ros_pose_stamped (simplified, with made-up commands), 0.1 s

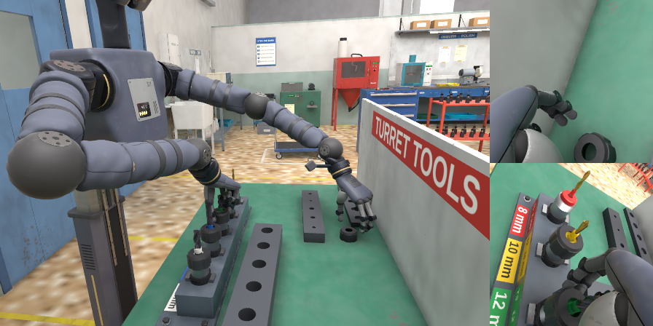R 357 -80 118, -1 0 -100, 25 97 0, 43, tips 15 17 124, 24 74 125, 6 75 125, -10 43 56, -22 42 51. L 705 65 52, 0 0 -100, -76 65 0, 66, tips 15 -6 124, 23 -87 126, 6 -87 126, -10 -40 66, -22 -39 59. Base. Camera 646 -812 494, -27 92 -29, 96 27 -4
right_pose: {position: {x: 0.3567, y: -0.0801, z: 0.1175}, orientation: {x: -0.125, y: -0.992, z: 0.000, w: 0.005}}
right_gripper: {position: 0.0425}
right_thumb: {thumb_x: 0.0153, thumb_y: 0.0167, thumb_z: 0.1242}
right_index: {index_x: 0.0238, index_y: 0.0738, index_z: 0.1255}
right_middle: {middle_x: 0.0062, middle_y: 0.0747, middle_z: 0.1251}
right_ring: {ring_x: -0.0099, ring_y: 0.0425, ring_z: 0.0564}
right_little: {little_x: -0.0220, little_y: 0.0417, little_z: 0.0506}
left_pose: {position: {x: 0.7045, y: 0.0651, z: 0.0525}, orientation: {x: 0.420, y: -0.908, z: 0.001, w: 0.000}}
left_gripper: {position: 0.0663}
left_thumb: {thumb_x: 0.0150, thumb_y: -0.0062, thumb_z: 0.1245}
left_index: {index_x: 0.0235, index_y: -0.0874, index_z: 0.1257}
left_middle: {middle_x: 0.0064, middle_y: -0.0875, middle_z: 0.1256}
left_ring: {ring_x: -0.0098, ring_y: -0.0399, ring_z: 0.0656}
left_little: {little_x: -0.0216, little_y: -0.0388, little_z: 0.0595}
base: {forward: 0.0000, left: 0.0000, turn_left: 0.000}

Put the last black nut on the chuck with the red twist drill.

right_pose: {position: {x: 0.3587, y: -0.0810, z: 0.1168}, orientation: {x: -0.315, y: -0.949, z: 0.003, w: 0.001}}
right_gripper: {position: 0.0276}
right_thumb: {thumb_x: 0.0166, thumb_y: 0.0368, thumb_z: 0.1201}
right_index: {index_x: 0.0222, index_y: 0.0625, index_z: 0.1234}
right_middle: {middle_x: 0.0060, middle_y: 0.0636, middle_z: 0.1220}
right_ring: {ring_x: -0.0100, ring_y: 0.0422, ring_z: 0.0565}
right_little: {little_x: -0.0215, little_y: 0.0413, little_z: 0.0514}
left_pose: {position: {x: 0.7047, y: 0.0647, z: 0.0518}, orientation: {x: 0.420, y: -0.908, z: 0.001, w: 0.000}}
left_gripper: {position: 0.0662}
left_thumb: {thumb_x: 0.0150, thumb_y: -0.0058, thumb_z: 0.1245}
left_index: {index_x: 0.0234, index_y: -0.0874, index_z: 0.1257}
left_middle: {middle_x: 0.0064, middle_y: -0.0877, middle_z: 0.1256}
left_ring: {ring_x: -0.0099, ring_y: -0.0400, ring_z: 0.0657}
left_little: {little_x: -0.0209, little_y: -0.0396, little_z: 0.0587}
base: {forward: 0.0000, left: 0.0000, turn_left: -0.001}
